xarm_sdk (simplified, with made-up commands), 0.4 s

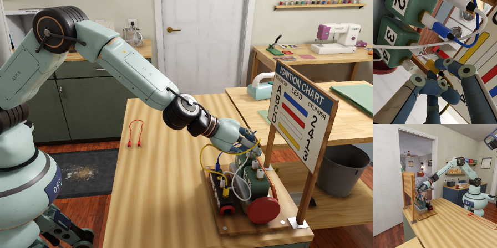R 726 -204 1065, 84 -1 -54, 54 0 84, 19, tips 0 28 103, 13 1 146, -11 0 146. Base. Camera 452 -806 1514, 11 86 -50, 99 -13 -1
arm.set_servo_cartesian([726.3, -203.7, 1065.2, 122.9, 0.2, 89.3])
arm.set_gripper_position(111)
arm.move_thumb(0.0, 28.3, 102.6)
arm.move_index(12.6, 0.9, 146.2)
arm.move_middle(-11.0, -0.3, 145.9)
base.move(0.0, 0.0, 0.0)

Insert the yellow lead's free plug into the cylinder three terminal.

arm.set_servo_cartesian([727.2, -201.1, 1057.1, 122.5, 1.3, 89.3])
arm.set_gripper_position(22)
arm.move_thumb(0.0, 28.5, 102.6)
arm.move_index(-2.4, -1.2, 138.9)
arm.move_middle(4.1, -1.0, 138.9)
base.move(0.0, 0.1, 0.0)
